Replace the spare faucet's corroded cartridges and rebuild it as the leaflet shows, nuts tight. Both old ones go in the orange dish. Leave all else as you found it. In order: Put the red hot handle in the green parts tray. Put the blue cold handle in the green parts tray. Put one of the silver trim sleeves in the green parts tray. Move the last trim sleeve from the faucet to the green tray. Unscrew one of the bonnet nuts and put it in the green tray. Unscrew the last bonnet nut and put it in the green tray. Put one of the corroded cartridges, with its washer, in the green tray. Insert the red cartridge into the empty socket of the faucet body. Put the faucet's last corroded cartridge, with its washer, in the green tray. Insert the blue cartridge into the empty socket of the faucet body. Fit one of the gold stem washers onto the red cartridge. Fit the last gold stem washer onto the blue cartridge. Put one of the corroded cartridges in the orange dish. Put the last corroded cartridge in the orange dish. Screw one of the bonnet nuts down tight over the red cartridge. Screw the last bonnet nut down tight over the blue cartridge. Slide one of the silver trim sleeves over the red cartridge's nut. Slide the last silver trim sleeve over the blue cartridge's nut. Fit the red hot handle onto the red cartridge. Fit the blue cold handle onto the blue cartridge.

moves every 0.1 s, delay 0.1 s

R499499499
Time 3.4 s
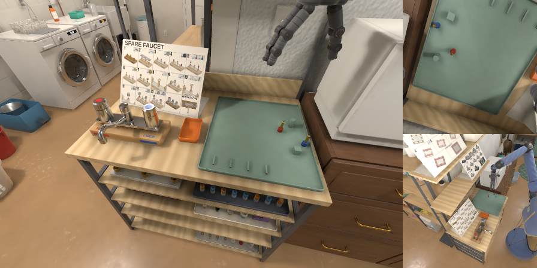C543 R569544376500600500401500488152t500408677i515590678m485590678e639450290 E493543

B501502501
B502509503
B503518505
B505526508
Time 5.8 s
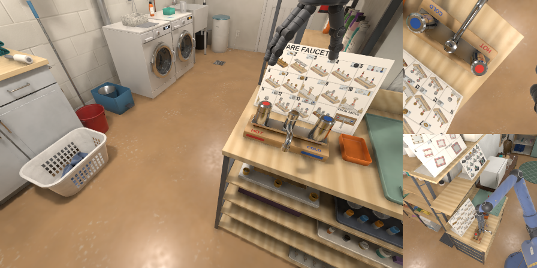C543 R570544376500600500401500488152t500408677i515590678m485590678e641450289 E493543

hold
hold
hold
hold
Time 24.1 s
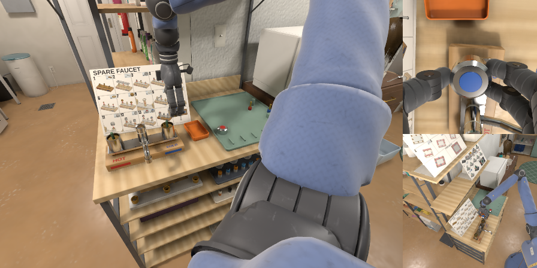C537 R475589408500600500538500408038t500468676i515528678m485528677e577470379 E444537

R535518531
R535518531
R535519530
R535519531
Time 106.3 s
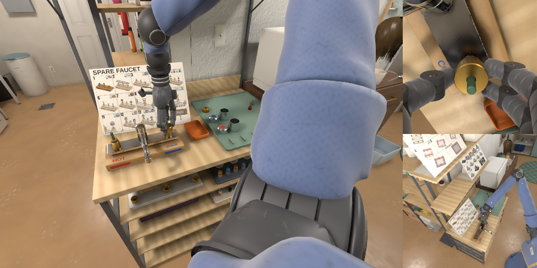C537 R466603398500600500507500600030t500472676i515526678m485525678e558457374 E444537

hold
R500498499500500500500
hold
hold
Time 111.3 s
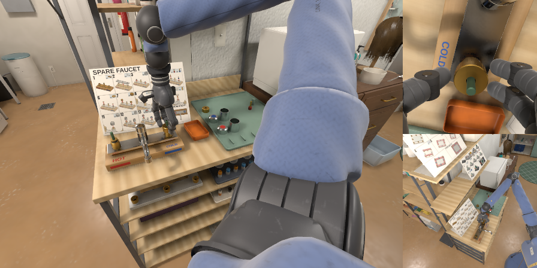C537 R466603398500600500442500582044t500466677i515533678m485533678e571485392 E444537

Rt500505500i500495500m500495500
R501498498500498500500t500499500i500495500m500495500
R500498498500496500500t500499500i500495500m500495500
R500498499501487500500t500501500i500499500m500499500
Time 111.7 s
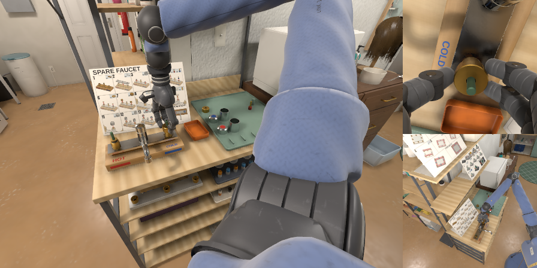C537 R466603398500600500439500580035t500470677i515527678m485528679e571485392 E444537

R501498499501477500500t500507498i500496498m500495498
R500498498500466500500t500513496i500492497m500492497
R500498499500457500500t500516495i500488496m500489496
R500498499500453500500
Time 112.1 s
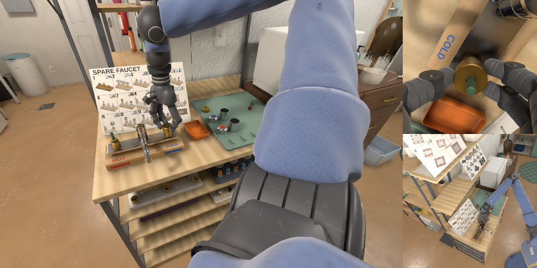C537 R466603398500600500417500556032t500471676i515525678m485526678e571484392 E444537

R500497499501452500500
R499497499501451500500m500489497
R499497499500450500500
R499497500500451500500m500490497
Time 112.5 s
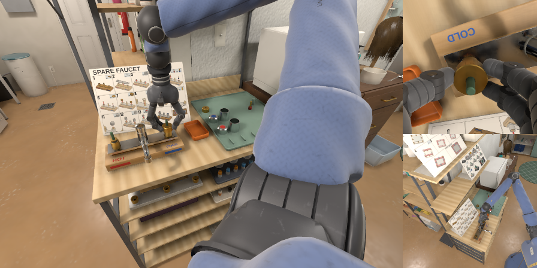C537 R466603398500600500401500488030t500471676i515524677m485525678e570481390 E444537

R499497499501451500500e499497499
R499497499501452500500
R498497499500451500500
R498497499500451500500
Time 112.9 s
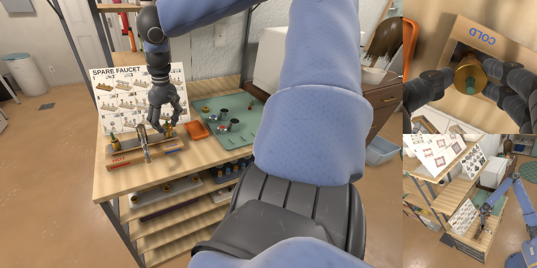C537 R466603398500600500435500424030t500471676i515524677m485525678e568478388 E444537

R498497499500451501500
R498497498500451501500
R498496498501451501500
R498496498501451500500
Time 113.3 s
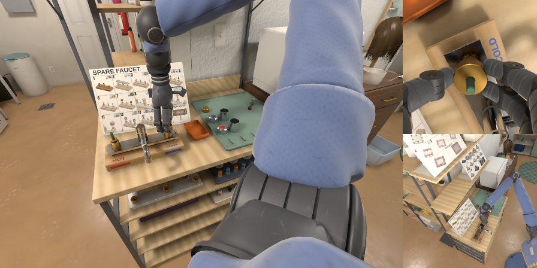C537 R466603398500600499502499400030t500471676i515524677m485525678e567474386 E444537

R498496497500451500500
R497496497500451500500
R498496497500451501500
R498496496500451501500
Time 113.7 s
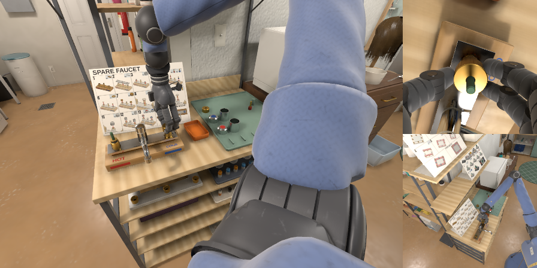C537 R466603398501600500561499421031t500472676i515524678m485525678e564470384 E444537

R499496496500450501500
R499496496500450501500
R499496496501451500500
R499496496501451500500
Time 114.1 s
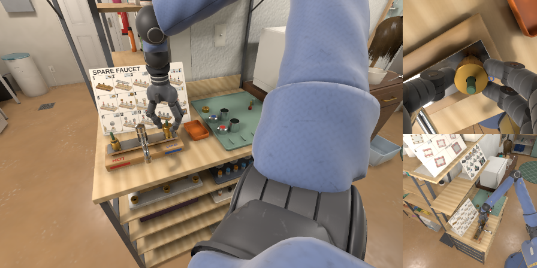C537 R466603398500600500600500492031t500472676i515525678m485526678e563466381 E444537

R500496496500451500500
R500496497499451501500
R500496498500451501500
R501497498500462500500
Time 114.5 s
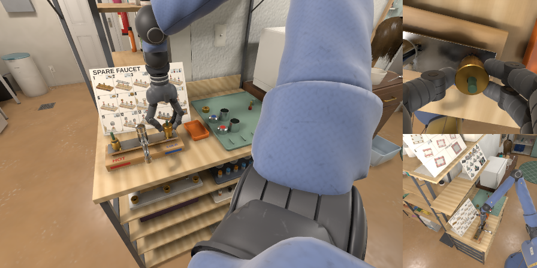C537 R466602398500600500580500561030t500473676i515525678m485526678e561462378 E444537

R501498499500482500500
R500499500500496500500
Rt500511496i500490497m500490497
Rt500509497i500492498m500491497
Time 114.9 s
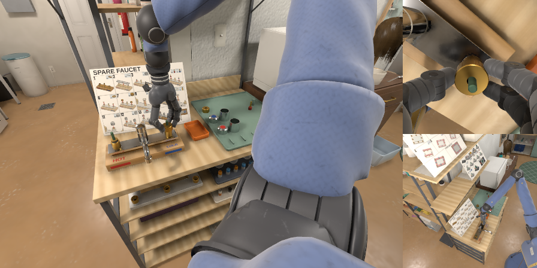C537 R466602398500600500554500584030t500473676i515525678m485526678e561461377 E444537

hold
hold
R501498498m500492498
hold
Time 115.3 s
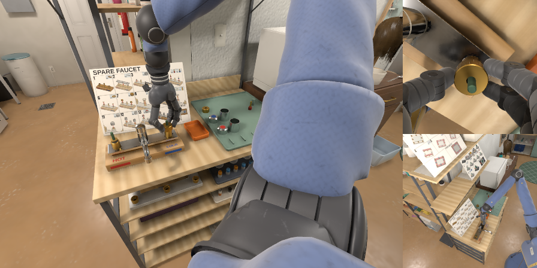C537 R466602398500600500554500584031t500472676i515525678m485526678e561460377 E444537

hold
hold
R500485498500503500500e513512506
R501471499500506500500e520512504
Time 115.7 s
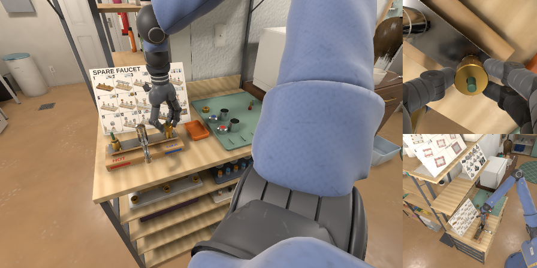C537 R466601398500600500555500584031t500472676i515525678m485526678e561460377 E444537

R502464499500510500500t500510497m500491498
R505464500500513500500t500512496i500491497m500490497
R514475504500515500500t500513496i500490497m500489497
R526488509500516500500t500514496i500489497
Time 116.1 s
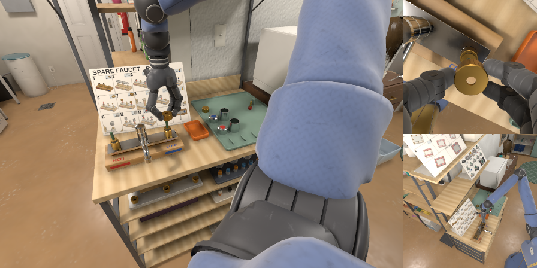C537 R468587398499600500568500574031t500472676i515525678m485526678e569461375 E444537

R533499513500517499500m500488497
R534504513500518499500
R532506512500519499500
R530506511500519499500
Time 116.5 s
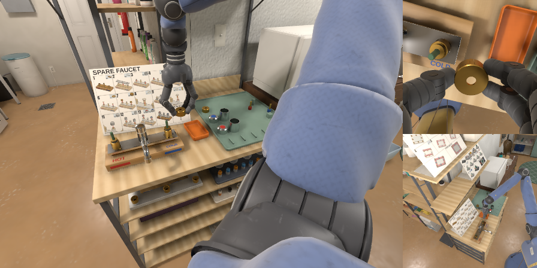C537 R481588404499600500584501554030t500472676i515525678m485526678e581465373 E444537

R529506510501518499500e521509496
R529506510501518499500e518504492
R529505510501518499500e518506493
R529505511500519500500e520510495
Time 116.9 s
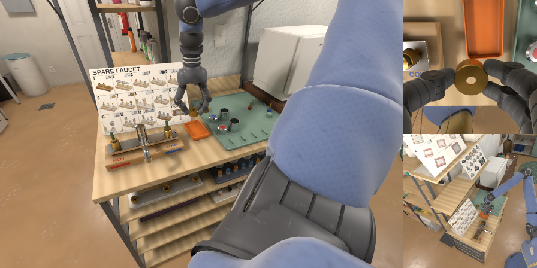C537 R494591409500600500596500528030t500472676i515525678m485526678e591469370 E444537

R528505510500519500500e520511496
R528506510500518499500
R528506509501518499500
R527505509501518499500
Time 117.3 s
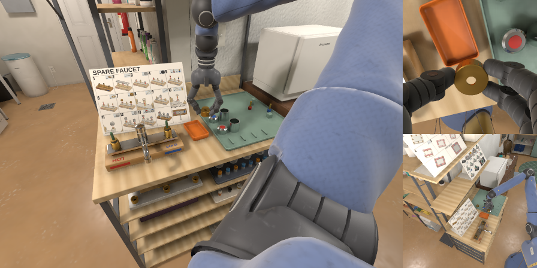C537 R506594414500600499600500501030t500472676i515525678m485526678e600474368 E444537

R527504509500519499500
R527505510500519499500
R528506510501518499500
R528505510501518500500
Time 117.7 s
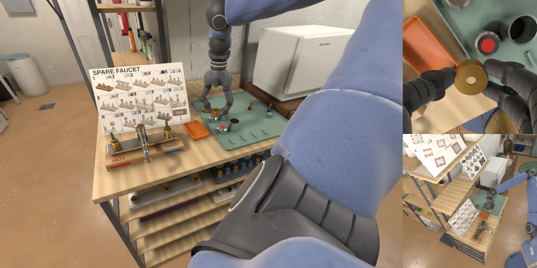C537 R516597419500600499597500476030t500472676i515525678m485526678e607477365 E444537

R527504510500518500500
R528505510500518499500t500512496i500491498m500490497
R529506510500518499500t500513495i500490497m500489496
R530506511501519499500t500512496i500491498m500490497
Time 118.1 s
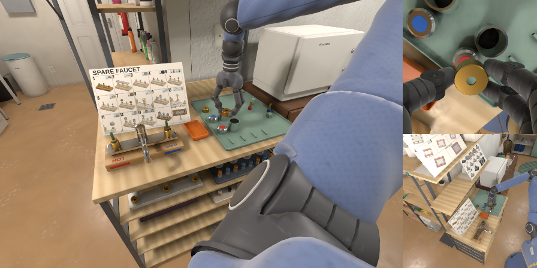C537 R530600424500600499585500448031t500472676i515525678m485526678e613480361 E444537

R531505511501519500500t500510497i500492498m500491497
R531506511500518500500t500511496i500491497m500490497
R533508512500518499500t500513496i500490497m500489497
R532511512501518499500t500512496i500491497m500490497
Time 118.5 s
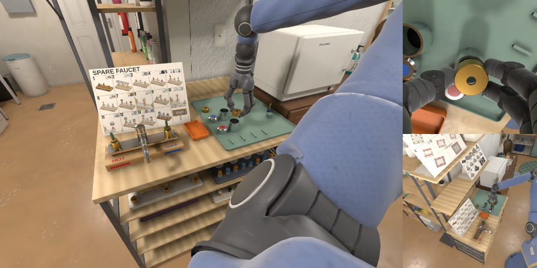C537 R543604430499600499568500426031t500472676i515525678m485526678e618482357 E444537

R527517510501518499500t500513496i500490497m500489497
R520523507500516500500t500514496
R511530503500515500500
R504533500501513499500
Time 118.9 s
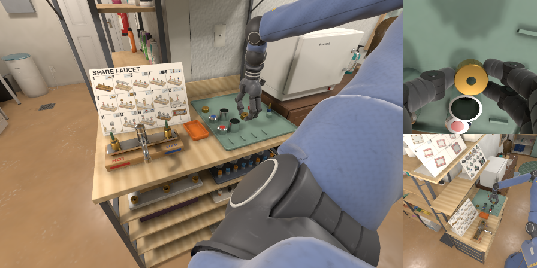C537 R553613434499600499547500412030t500472676i515525678m485526678e622486357 E444537

R500526499501508499500m500488496
R499515499
R500505498
R500500498t500509497i500493498m500492498
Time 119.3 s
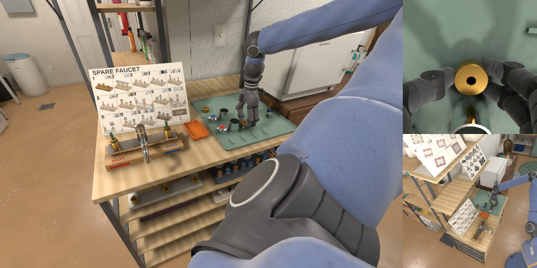C537 R554623434500600500538500407030t500472676i515525678m485526678e623492360 E444537

hold
hold
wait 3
R500499500
hold
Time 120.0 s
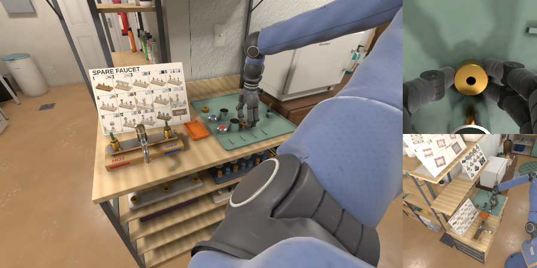C537 R554623434500600500538500407031t500472676i515525678m485526678e623492361 E444537

hold
hold
Rt500505499i500497499m500496499
R500500499t500501500i500499500m500499500
Rt500498500i500501500m500502500
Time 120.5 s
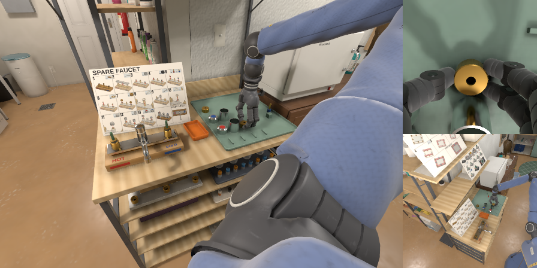C537 R554623434500600500538500407031t500472676i515525678m485526678e622492361 E444537

Rt500497500i500503500m500503500
R500498499t500496500i500504500m500504500
R500495499t500495500i500507500m500507500
R500489498t500497500
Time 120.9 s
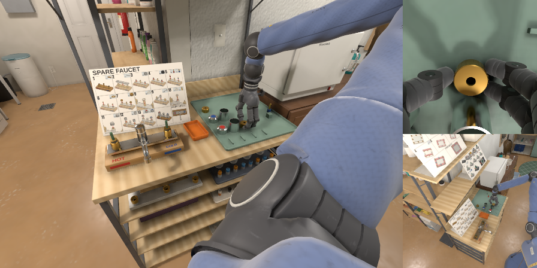C537 R554623435500600500538500407037t500469677i515528678m485529678e622492361 E444537

R500484498t500498500m500503500
R500480498
R500479499
R500486499
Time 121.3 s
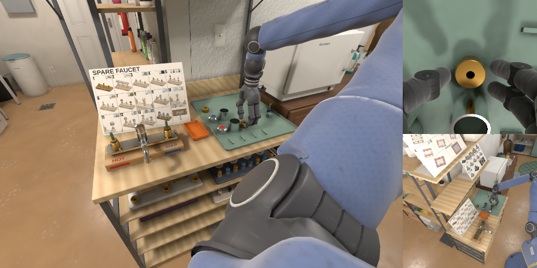C537 R554618434500600500538500407046t500465677i515533678m485534678e622489359 E444537

R500494499
hold
hold
Rt500497501i500503501m500503501
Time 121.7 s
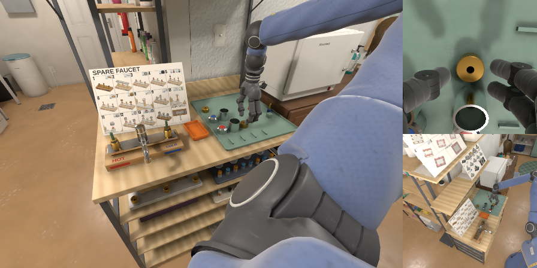C537 R554615434500600500538500407046t500465677i515534678m485534678e622488358 E444537

Rt500483505i500516504m500516504
Rt500468505i500534504m500531504
Rt500454501i500548500m500546500
Rt500462496i500537497m500542496
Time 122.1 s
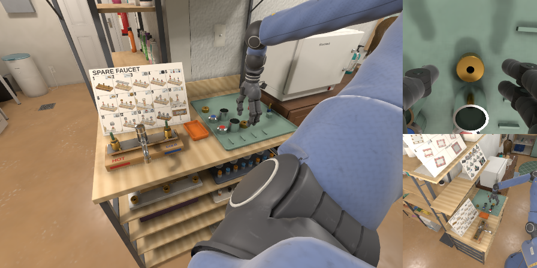C537 R554615434500600500538500407077t500449681i515549682m485549682e622488358 E444537

Ri500525495m500527495
Rt500486496
hold
Rt500496499
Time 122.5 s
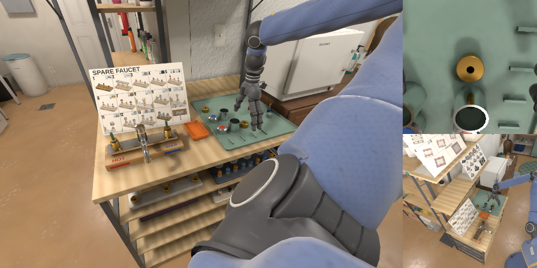C537 R554615434500600500538500407152t500409677i515589678m485590678e622488358 E444537

R498494498t500509500i500492500m500492500
R495485497t500514500i500488500m500488500
R488481494i500489500m500489500
R477482489t500509499i500490499m500490499
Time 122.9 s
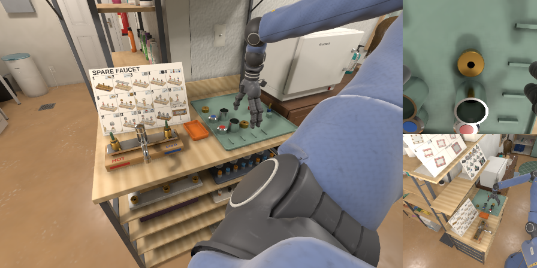C537 R552611434500600500538500407139t500418677i515580679m485580679e622487357 E444537

R466485485t500507500i500489500m500489500
R460487483t500506500i500489500m500489500
R458488482t500506500i500488500m500488500
R459488482t500507500i500489500m500489500
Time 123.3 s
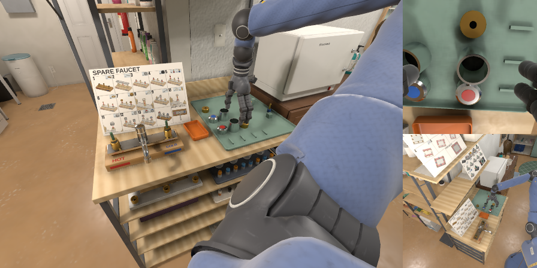C537 R538605428501600500538500407118t500427677i515567678m485567678e619486360 E444537

R459488482t500508500i500489500m500489500
R458488481t500508500i500488500m500488500
R458488481t500508500i500488500m500488500
R459489482t500509499i500488495m500488495
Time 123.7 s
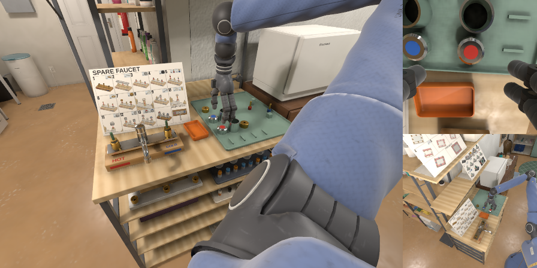C537 R520600420501600501538500407095t500436677i515553678m485553678e613487367 E444537

R459489482t500509499i500488489m500488489
R459488482t500510500i500487483m500487483
R458488481t500510500i500489487m500489487
R459488481t500512492i500490492m500489492e470482509
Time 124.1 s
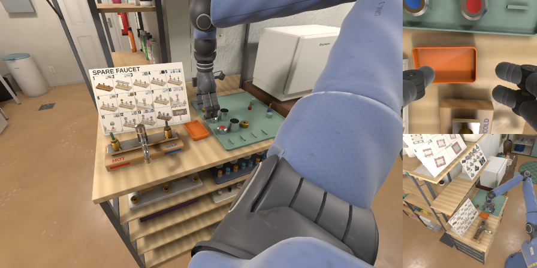C537 R502596413501600501538500407066t500447677i515536665m485536665e603487375 E444537

R458488481t500512488i500490498m500490498e465470501
R458487482t500512483i500488499m500488499e465474502
R459487482t500511489i500494500m500495500e468484506
R459488483t500509494i500495500m500495500e469487507
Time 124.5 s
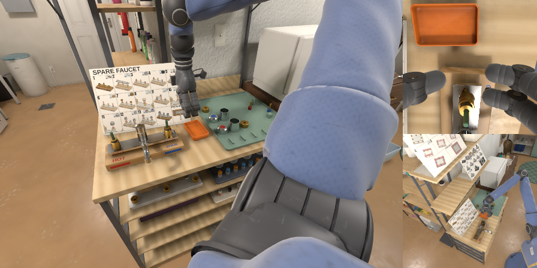C537 R484592405502600501538500407038t500463662i515524660m485524660e587475378 E444537

R459489482499499502500t500507498i500496500m500496500
R458489482t500506500i500497500
R458489482t500505500m500498500e467495509
R458490482500500501500t500506500e466496509
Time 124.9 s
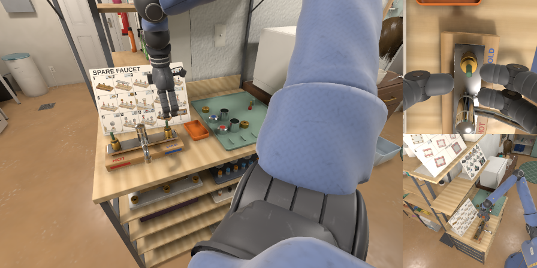C537 R466588398501600500539500408025t500472659i515520660m485519660e571468379 E444537

R458493482t500505500
R458493482t500505500
R458494482t500502499i500497499m500498499
R458495482t500502500i500499500m500499500e463498505
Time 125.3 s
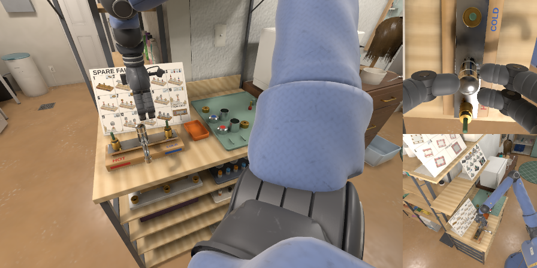C537 R448585390501600500538500408018t500478659i515519660m485519660e554463381 E444537

R458496482m500500501e465510514
R458496482i500501500m500501500e465513516
R459498483e464513514
R461500483i500501500e465515513
